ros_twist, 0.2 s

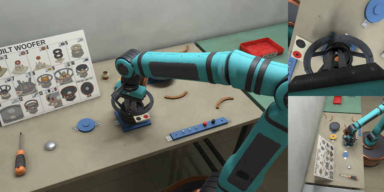R 385 280 74, 0 0 -100, 60 80 0, 14. Camera -450 467 901, 72 -21 -66, -25 -97 3

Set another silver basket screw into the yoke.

twist: {linear: {x: -0.001, y: 0.001, z: 0.066}, angular: {x: 0.00, y: 0.00, z: 0.00}}
gripper: {position: 0.023}
